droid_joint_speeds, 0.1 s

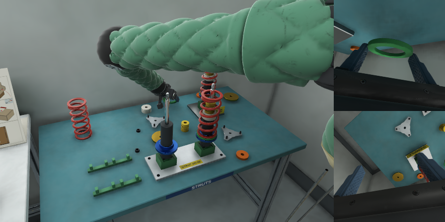R joints 91 40 -98 122 -93 84 -83, 627 -73 381, 0 0 -100, 25 97 0, 106. L joints 76 34 -119 69 134 -9 132, 968 211 53, 49 -51 -71, 71 70 -1, 81. Torso joints 815. Camera -136 605 744, 79 -27 -55, -31 -95 2

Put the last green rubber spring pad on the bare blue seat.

[0.00, 0.00, 0.00, 0.00, 0.00, 0.00, 0.00, 0.04, 0.42, 0.33, -0.32, 0.65, -0.13, 0.04, 0.16, 0.35, 0.001]
